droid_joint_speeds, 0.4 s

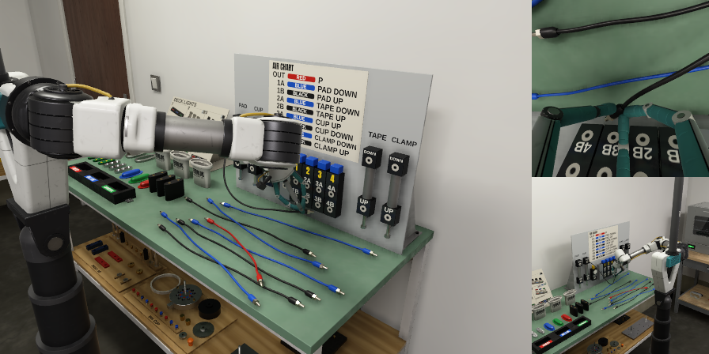R joints 82 40 -106 100 49 -74 20, 690 -229 78, 42 -23 -88, 59 80 7, 7, tips 0 -12 199, 6 8 198, -3 7 198. Torso joints 494. Base. Camera -223 -933 668, 67 63 -38, 69 -72 1

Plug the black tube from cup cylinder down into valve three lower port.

[0.10, 0.34, -0.13, 0.34, -0.11, 0.32, -0.62, 0.95, 0.000, 0.000, 0.000, 0.000, 0.000, 0.000, 0.000, 0.000, 0.000, 0.002, 0.000, 0.000, 0.000]
